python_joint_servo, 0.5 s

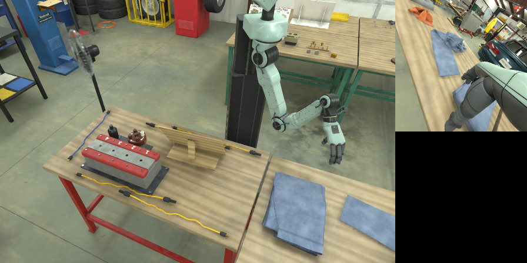R joints -33 23 125 -21 -114 19, 543 244 176, 0 0 -100, 100 0 0, 115, tips 19 -13 148, 27 125 149, 5 121 150, -16 125 146. Torso joints 610. Base. Camera 1383 -544 1186, -73 9 -67, 14 99 -2
arm.servo_j([-0.581, 0.400, 2.183, -0.369, -1.993, 0.328])
arm.gripper.move(0.115)
arm.move_thumb(0.019, -0.013, 0.148)
arm.move_index(0.027, 0.125, 0.149)
arm.move_middle(0.005, 0.121, 0.150)
arm.move_ring(-0.016, 0.125, 0.146)
torso.move(0.610)
base.move(0.000, 0.000, 0.000)

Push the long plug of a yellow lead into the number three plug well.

arm.gripper.move(0.080)
arm.move_index(0.020, 0.125, 0.149)
arm.move_middle(0.008, 0.053, 0.091)
arm.move_ring(-0.014, 0.048, 0.084)
